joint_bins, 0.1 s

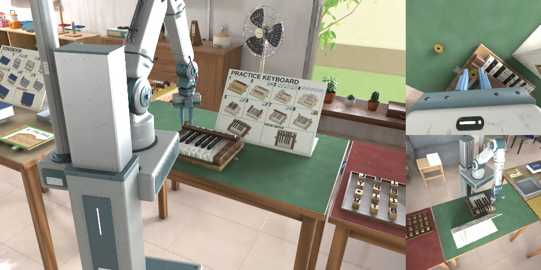R joints 10 29 -6 132 10 19 -49, 413 -98 861, 0 0 -100, 40 -92 0, 23. Torso joints 540. Base. Camera -880 -396 1431, 89 16 -43, 18 -98 2

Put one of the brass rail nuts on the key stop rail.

115 130 114 128 148 130 152 0 128 128 128 128
